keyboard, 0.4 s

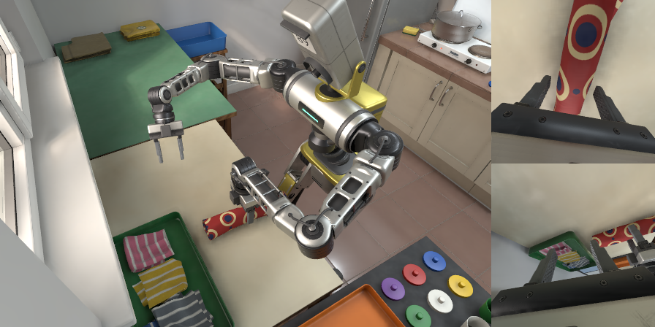R -251 754 760, 13 84 -53, 97 1 25, 60. L -1 878 628, 0 100 0, 45 0 -89, 76. Base. Camera 919, 0 72 70, 100 0 0

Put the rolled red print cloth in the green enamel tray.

L> f17
